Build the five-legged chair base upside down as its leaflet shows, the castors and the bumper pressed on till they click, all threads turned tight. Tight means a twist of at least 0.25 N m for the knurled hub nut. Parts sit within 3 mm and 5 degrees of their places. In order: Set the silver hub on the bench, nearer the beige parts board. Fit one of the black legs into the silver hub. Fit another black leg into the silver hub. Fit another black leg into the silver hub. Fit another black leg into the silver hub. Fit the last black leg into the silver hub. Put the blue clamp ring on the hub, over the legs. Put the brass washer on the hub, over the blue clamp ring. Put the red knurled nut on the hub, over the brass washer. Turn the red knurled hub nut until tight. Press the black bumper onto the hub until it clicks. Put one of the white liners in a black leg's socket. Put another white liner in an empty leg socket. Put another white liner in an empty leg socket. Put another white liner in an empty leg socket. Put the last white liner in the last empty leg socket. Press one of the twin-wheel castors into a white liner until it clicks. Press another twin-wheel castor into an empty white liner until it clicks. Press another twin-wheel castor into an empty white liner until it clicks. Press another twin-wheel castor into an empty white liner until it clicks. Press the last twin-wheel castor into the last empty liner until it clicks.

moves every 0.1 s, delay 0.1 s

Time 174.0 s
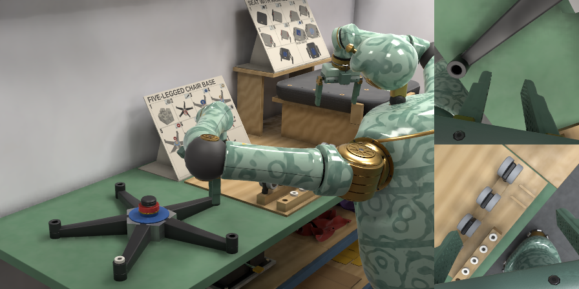C519 R596621713496597522598500520110e669582709 L507659615500600499481500598036e498601543

L545499540501499499500
L544499540501499499500
L545499540500498500500
L545499540
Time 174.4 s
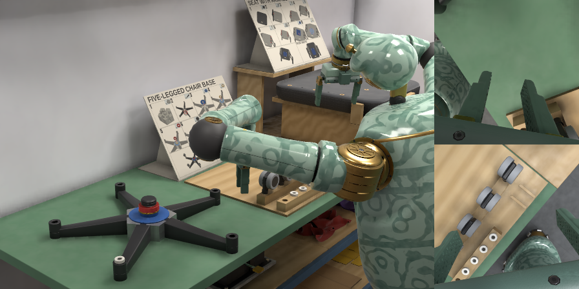C519 R596621713496597522598500520110e669582709 L526659632500600500479500598036e501598564

L545499540501499500500
L545500541
L544501540501499499500
L542503538
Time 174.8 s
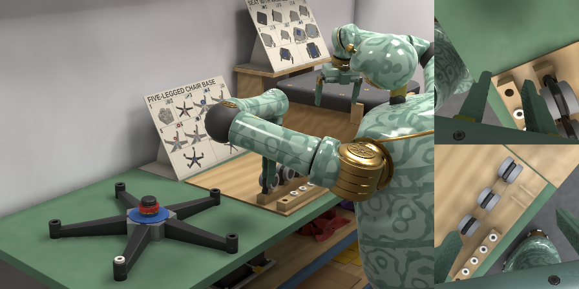C519 R596621713496597522598500520110e669582709 L545659649500600499478501597036e510596586

L539504535501499500500
L531506528
L519509518
L509508509
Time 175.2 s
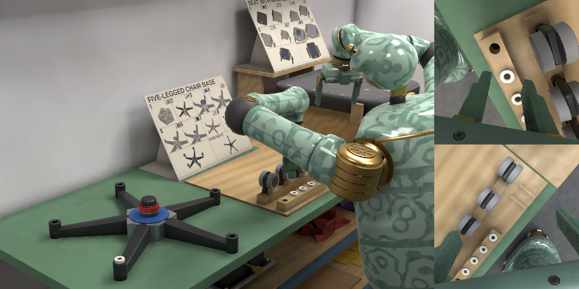C519 R597621713495597522598500520110e669582709 L558662661500600499477501597036e520598599

L503504503
hold
hold
L504508500
